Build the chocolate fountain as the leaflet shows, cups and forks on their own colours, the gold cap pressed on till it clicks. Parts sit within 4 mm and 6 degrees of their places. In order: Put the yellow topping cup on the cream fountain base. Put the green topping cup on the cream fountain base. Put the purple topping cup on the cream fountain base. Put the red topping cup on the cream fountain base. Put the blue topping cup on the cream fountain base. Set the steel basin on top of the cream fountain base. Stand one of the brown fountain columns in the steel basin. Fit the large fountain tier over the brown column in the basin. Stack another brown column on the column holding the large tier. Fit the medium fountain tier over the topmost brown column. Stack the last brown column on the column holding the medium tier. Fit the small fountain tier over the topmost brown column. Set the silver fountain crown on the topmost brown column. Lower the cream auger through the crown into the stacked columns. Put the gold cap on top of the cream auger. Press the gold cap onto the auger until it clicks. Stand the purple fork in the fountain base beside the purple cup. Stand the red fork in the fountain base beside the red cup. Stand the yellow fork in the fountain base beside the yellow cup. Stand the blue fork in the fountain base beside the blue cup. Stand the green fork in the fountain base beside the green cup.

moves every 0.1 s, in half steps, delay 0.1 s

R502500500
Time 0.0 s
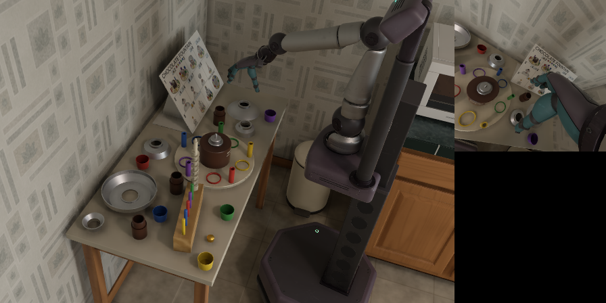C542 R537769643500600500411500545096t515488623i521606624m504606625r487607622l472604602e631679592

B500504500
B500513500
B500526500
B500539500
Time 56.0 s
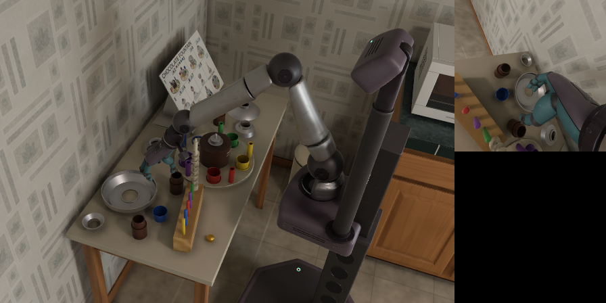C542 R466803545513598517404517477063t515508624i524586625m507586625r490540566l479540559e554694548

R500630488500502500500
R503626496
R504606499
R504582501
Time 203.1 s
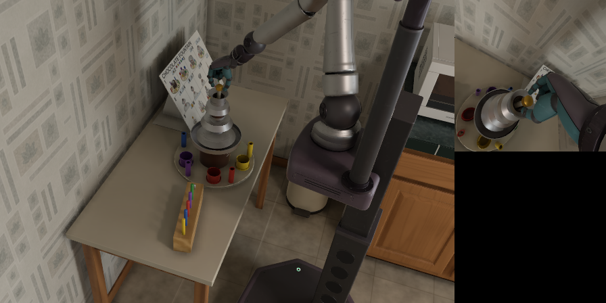C542 R513758623500600500411500546020t515522624i515572626m506543574r490540566l478539558e591640584

R498446488t500503500i500496499
R495432471t501508499i501491498m500500499r500500498l501500499
R487454443t500503499i500496499m500500501r500500499l500500501
R479502417t500507499i500493499m500500499r500500498l500500499
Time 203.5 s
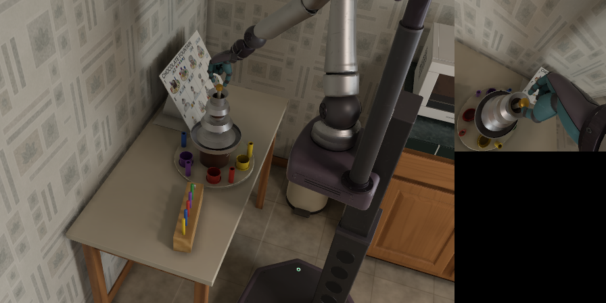C542 R513749620500600500411500546013t515526624i516566624m506543573r490540565l479539559e592635575

R476548401t499497501i499504501m500500501r500500501l500500501
R473574394t500497501
R476580392
R476582392
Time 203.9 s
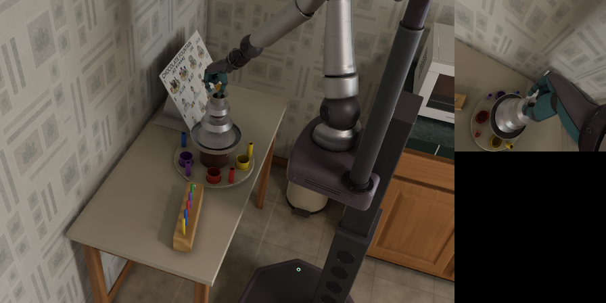C542 R509754606500600500411500546014t515526624i515568625m507543574r490540566l479539559e585634571

R476582392502500500500e402526477
R475582394e400534479
R475580394e398540481
R477580395e396546478
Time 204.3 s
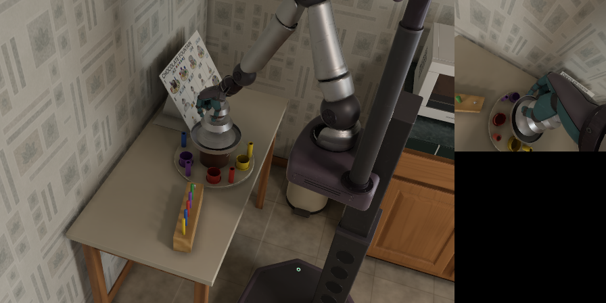C542 R504771585500600500411500546016t515525624i515569625m507543574r490540566l479539559e563640567

R476580392e395554474
R478582393e395562470
R476582392e398568465
R475582394e404574457
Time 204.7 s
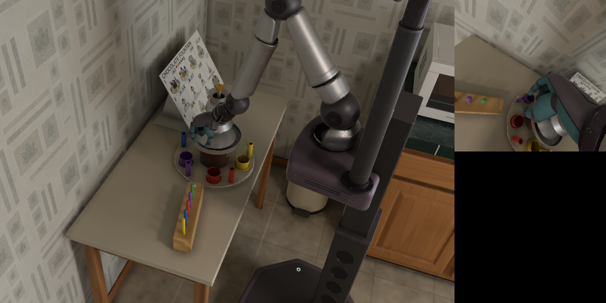C542 R500783569500600500411500546016t515525624i515569625m507543574r490540566l479539559e550647563

R475580396500500500500e411578452
R476576401
R480566412
R486554429
